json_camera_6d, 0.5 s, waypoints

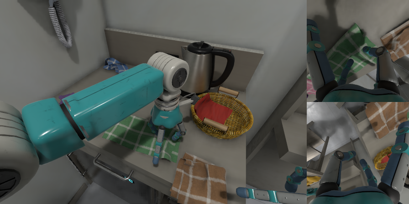R 248 170 254, 3 48 88, 11 -87 47, 18, tips 0 -15 123, 96 0 109, 0 16 123, -96 0 109. L 39 100 443, 5 76 65, 93 19 -30, 36, tips 0 24 123, 96 0 108, 0 -25 123, -93 0 111. Base. Head 13 41. Camera 532, 0 -75 -66
{"right": {"position": [0.248, 0.170, 0.254], "rotation": [-0.993, -0.084, 0.085, 0.114, -0.873, 0.475], "gripper": 0.018, "thumb": [0.000, -0.015, 0.123], "index": [0.096, 0.000, 0.109], "middle": [0.000, 0.016, 0.123], "ring": [-0.096, 0.000, 0.109]}, "left": {"position": [0.039, 0.100, 0.443], "rotation": [0.352, -0.618, 0.703, 0.935, 0.193, -0.298], "gripper": 0.036, "thumb": [0.000, 0.024, 0.123], "index": [0.096, 0.000, 0.108], "middle": [0.000, -0.025, 0.123], "ring": [-0.093, 0.000, 0.111]}, "base": [0.000, 0.000, 0.000], "head": [0.218, 0.721]}

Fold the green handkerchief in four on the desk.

{"right": {"position": [0.248, 0.170, 0.253], "rotation": [-0.993, -0.083, 0.085, 0.114, -0.873, 0.475], "gripper": 0.018, "thumb": [0.000, -0.015, 0.123], "index": [0.096, 0.000, 0.108], "middle": [0.000, 0.016, 0.123], "ring": [-0.096, 0.000, 0.109]}, "left": {"position": [0.039, 0.118, 0.454], "rotation": [0.361, -0.623, 0.693, 0.931, 0.200, -0.305], "gripper": 0.036, "thumb": [0.000, 0.024, 0.123], "index": [0.096, 0.000, 0.108], "middle": [0.000, -0.025, 0.123], "ring": [-0.097, 0.000, 0.108]}, "base": [0.000, 0.000, 0.000], "head": [0.221, 0.722]}
